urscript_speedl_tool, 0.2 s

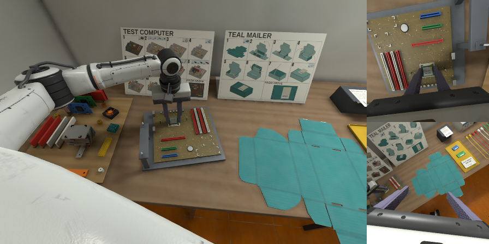R 320 140 110, 14 91 40, 71 19 -68, 128. L -42 495 427, 0 100 2, -99 1 -14, 37. Base. Camera 530, 0 77 64, 100 0 0

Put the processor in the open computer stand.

speedl(in_tool([0.000, 0.000, 0.000, 0.00, 0.00, 0.00]), a=5) # right
rq_move(0) # right
speedl(in_tool([-0.011, -0.007, 0.000, 0.00, 0.00, 0.00]), a=5) # left
rq_move(188) # left
set_base([0.000, 0.000, 0.00])
